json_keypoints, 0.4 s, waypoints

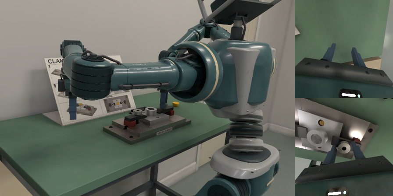R 340 -29 92, 0 -1 -100, 50 -87 0, 48. L 360 420 131, 0 0 -100, -88 48 0, 50. Base. Camera -401 874 431, 66 -71 -26, -72 -69 7
{"right": {"points": [340.4, -28.1, 212.3, 323.5, 0.6, 92.2, 357.1, -58.1, 92.5]}, "left": {"points": [359.9, 419.8, 251.2, 328.9, 436.5, 131.2, 390.6, 403.0, 131.1]}, "base": [0.0, 0.0, 0.000]}

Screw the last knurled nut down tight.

{"right": {"points": [340.7, -28.5, 212.3, 306.9, -23.1, 92.4, 373.7, -34.4, 92.2]}, "left": {"points": [358.7, 420.4, 251.2, 328.5, 437.0, 131.0, 390.0, 403.2, 131.4]}, "base": [-0.3, -0.2, 0.000]}
